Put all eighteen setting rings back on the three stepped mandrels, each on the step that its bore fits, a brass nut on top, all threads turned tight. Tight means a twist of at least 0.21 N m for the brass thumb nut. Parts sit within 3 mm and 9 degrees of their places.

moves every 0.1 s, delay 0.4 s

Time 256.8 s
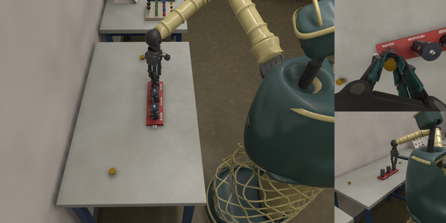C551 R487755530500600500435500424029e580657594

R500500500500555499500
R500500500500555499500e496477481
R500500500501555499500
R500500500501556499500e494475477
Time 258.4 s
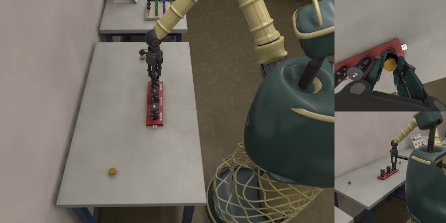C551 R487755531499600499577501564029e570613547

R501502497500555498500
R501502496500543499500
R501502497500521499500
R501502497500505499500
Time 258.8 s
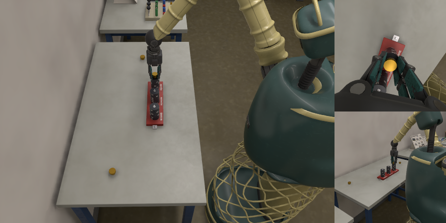C551 R487755531499600500599501486029e565607528

hold
R500502496
R501502497500499499510
R501502497500499499509
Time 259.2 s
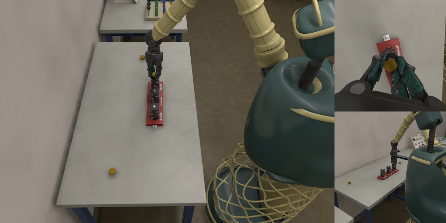C551 R487754531499600500586501449029e562606517

hold
hold
R500500500499487500500e504501517
R500499499499465500500
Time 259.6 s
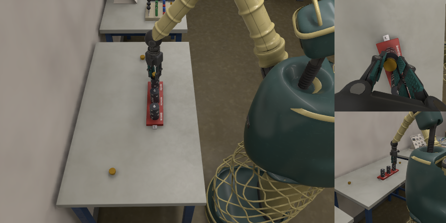C551 R487755530500600501586500449038e562606516

R500499500500450501500e513507544
R500500501500445501500
R500499500500444500500
R500499500500445500500e512516546
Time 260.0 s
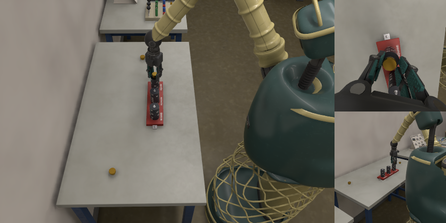C551 R487755530500600500596500471038e563606523

R500499500500445500500
R500500500500445500500e511522546
R500500500500445500500
R500500500500445500500
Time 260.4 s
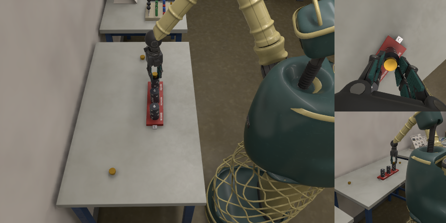C551 R487755530500600500586500551038e569612543

R500499500500445500500e509527540
R500500500500445500500
R500500500500445500500e507528534
R500500500500444500500
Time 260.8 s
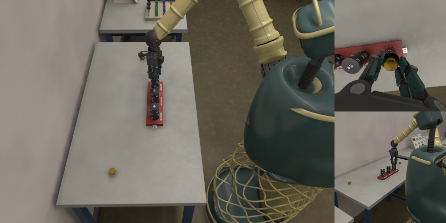C551 R487755530500600500520500598038e574621561

R500500499500444500500e506527527
R500500499500445500500
R500500500500445500500e504525522
R500500500500445500500
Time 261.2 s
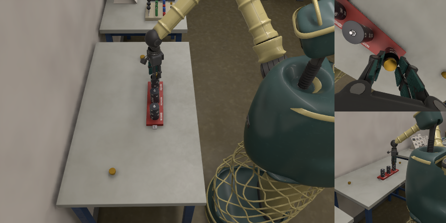C551 R487755530500600500440500580038e577633576

R500500500500445500500e504523518
R501500500500446500500
R501499500500447500500e503519514
R500499499500447500500
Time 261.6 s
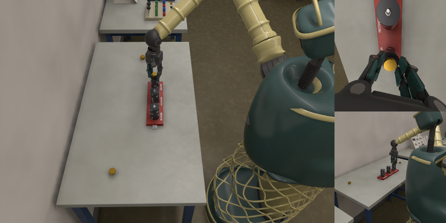C551 R487755530500600500401500510038e579643585

R500500499500447500500e501517510
R500501499500447500500
R500500500500447500500e502516509
R500499500500447500500
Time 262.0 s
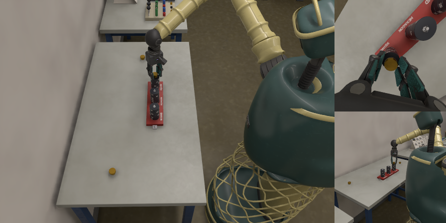C551 R487755530500600500424500435038e580652591

R500500499500452500500
R500500499500472500500e501508505
R501500499500491500500
hold
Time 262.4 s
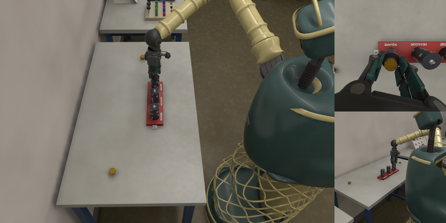C551 R487755530500600500493500400038e580658594

R500499500
R500499499500500500481
R500499499
hold
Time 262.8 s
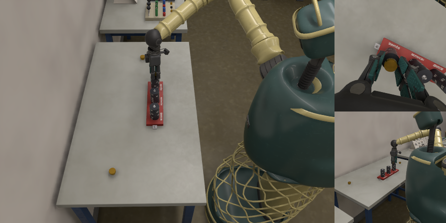C551 R487755530500600500518500402038e580660596

hold
R499500501500505500500
R499500501500524500500
R499500500500544500500e500489495
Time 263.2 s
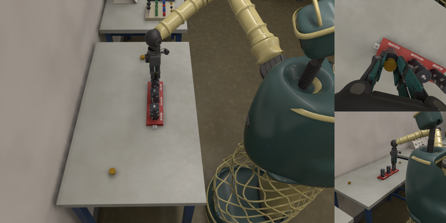C551 R487755530500600500518500402029e580660595

R499500501500552500500
R499500501500554500500e500486493
R499500501501554500500
R500500501501554500500e499484490
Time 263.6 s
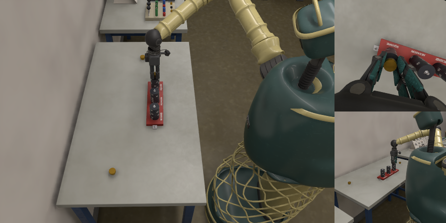C551 R487755530500600500485500401029e580658594

R500500501501554500500
R500500501500554500500
R500500501500554500500e497481487
R500500501501554500500
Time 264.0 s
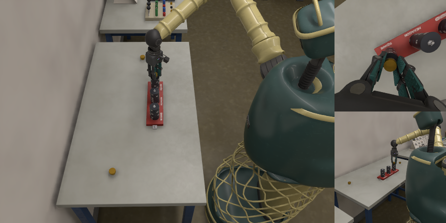C551 R487755530500600500419500441029e580652591

R500500501501555499500e496478482
R500500500500556499500
R500500500500556499500e495475477
R501500500500556499500
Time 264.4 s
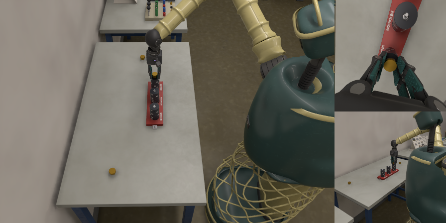C551 R487755530499600499401500517029e579643585

R501501500500556499500e493474472
R501501499500556499500e492475470
R501501499500556499500
R501501499500556498500e490474463
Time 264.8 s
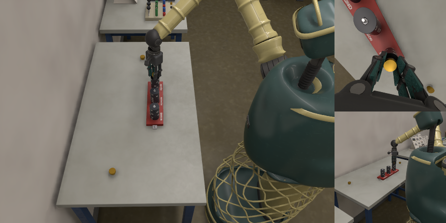C551 R487755530499600499446500584029e577633576

R501501498500556498500
R501501498500557499500e488476458
R501501497500557499500
R501502497500556499500e486480453
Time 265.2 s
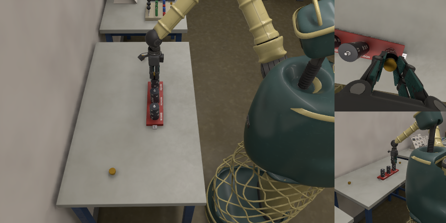C551 R487755531499600500525500597029e574622562

R501502496501556499500e486483452
R500502496501557499500
R500502497500557499500
R501502497499556499500e486491455
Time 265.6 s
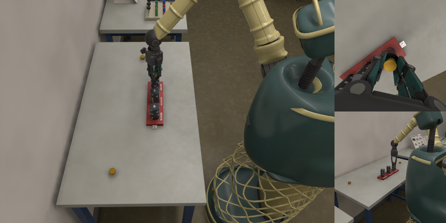C551 R487755531499600499589501546030e569612544

R501501497500542500500
R501501497500520500500
R501501497500506499500
R501501498
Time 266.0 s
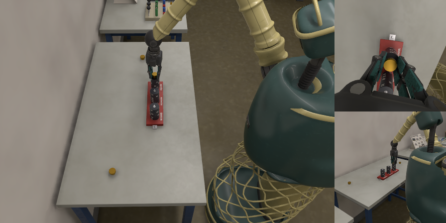C551 R487755531500600500594500466029e564607524

R501501498500501499521
hold
hold
R500500499499500500500
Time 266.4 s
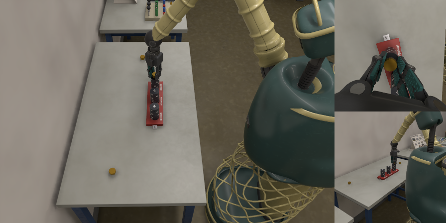C551 R487755531499600501587501450029e562606519

hold
R500493500500495500500e507498508
R500481501500487500500
R498471508500479500500
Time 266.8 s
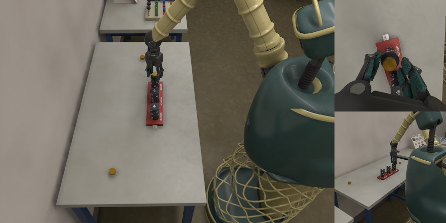C551 R487755530500600500586500449050e562606519

R495467517500472500500
R489477529500468500500
R485494540500467500500e508518552
R484509547500467500500e501527556
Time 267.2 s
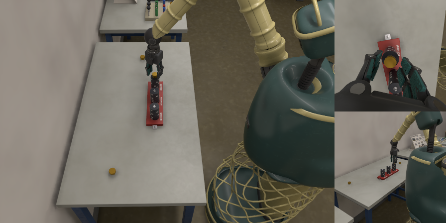C551 R487748532500600500594500465050e568604524

R484516548500468500500e498532553
R484519547500468500500e497535549
R484520545501467500500e497536546
R485521545501467501500
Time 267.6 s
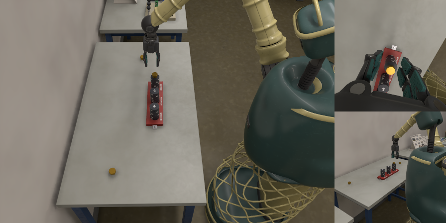C551 R481744547500600500599500514050e573611545

R485521546500468501500
R485521546500468500500
R484521545501467501500e497540533
R485522544501467501500e497541531
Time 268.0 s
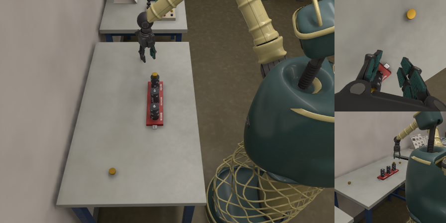C551 R474752567500600500581500559050e572626566

R486524543501468501500e495541527
R488524535500468501500
R492523523500467501500
R496516511501476501500
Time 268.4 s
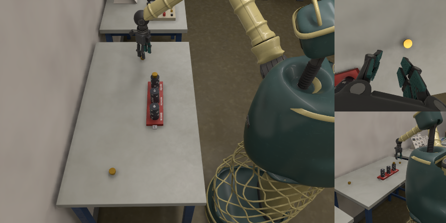C551 R468762587500600500543500590050e571644580

R499506503501489501500
hold
hold
hold
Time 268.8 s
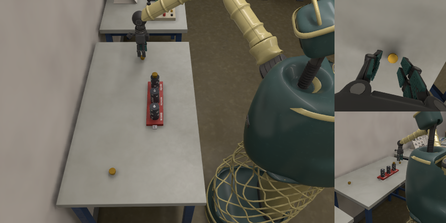C551 R464771599500600499500501600050e569657588

hold
hold
R500499498
hold
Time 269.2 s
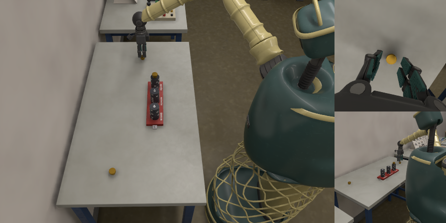C551 R464771599500600500498500600050e569657588

hold
R500501499
R499510501
R499519502
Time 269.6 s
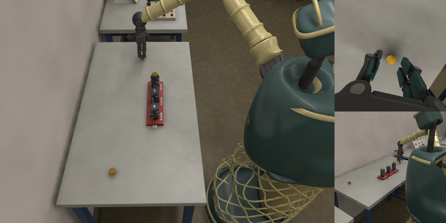C551 R464771598500600500498500600050e569657588

R500523502e493512502
R500519500e495511502
R501510499e497507502
hold
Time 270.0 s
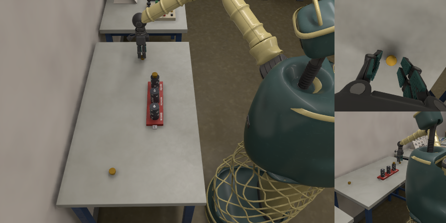C551 R464776599500600500498500600050e567659588

hold
hold
hold
hold
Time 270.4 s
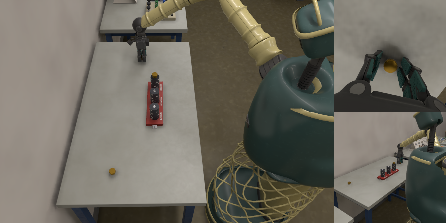C551 R463781599500600500498500600050e566662588

hold
R500499500
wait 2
R501499499
hold
R500499499500500500460
R500499499500500500460
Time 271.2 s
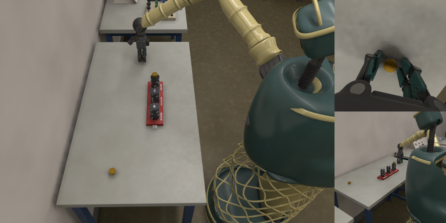C551 R463781599500600500498500600050e566662588

R500499500500500500460
R500499500500500500490
R501493496501496500490
R502482491501488500490
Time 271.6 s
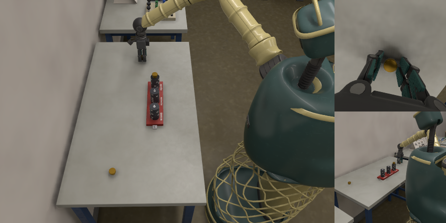C551 R464781599500600500498500600029e566662588

R505471480500477500500
R508467465500465500500e518488505
R511469455500457499500e519489505
R512473450500454499500e516490503
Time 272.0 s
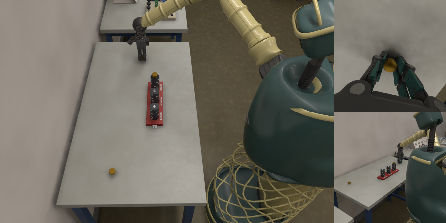C551 R464778598500600500490499599029e568660588

R512476449500454499500e513492503
R513476448500454499500e511493502
R512476448499454500500e509494501
R512477448499454499500e506495500
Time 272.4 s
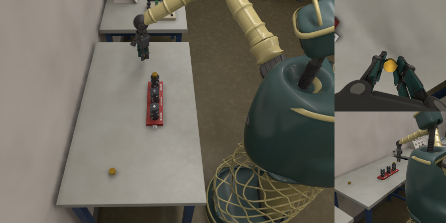C551 R468765581499600501436499577029e575655590

R512476449499454499500e504496500
R513477448500453499500e502496499
R513477448500454500500e499496497
R512477448499454500500e498495496
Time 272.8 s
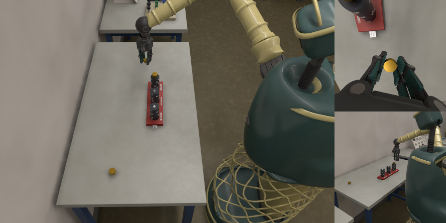C551 R473756559500600501402499518029e579652590

R512478447499454499500e494495494
R513481447499454499500e491496492
R513486446500454499500e488497492
R513492444499454500500
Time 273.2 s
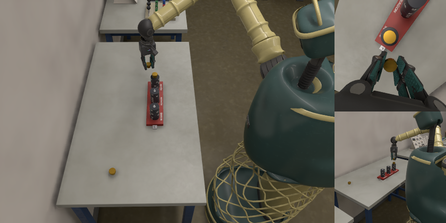C551 R479746537499600501413500451029e579649589

R512499450499454500500
R509507462499454500500e483507494
R506509477499464499500e487511499
R502506491499483499500
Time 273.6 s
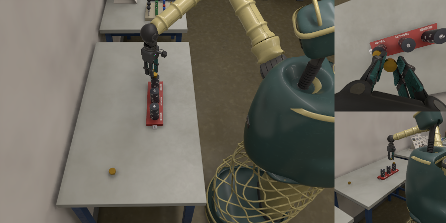C551 R484740514500600501464501407029e574647585

R500501498499496500500
hold
hold
R501512498501495500500
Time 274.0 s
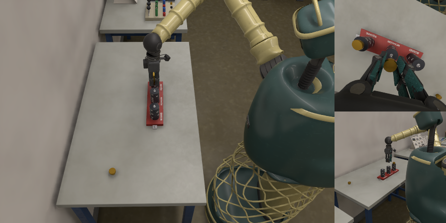C551 R487743503500600500513500401029e569650583

R501524498501490500500
R500526498500488500500
R500520499500488500500
R501515499500490500500
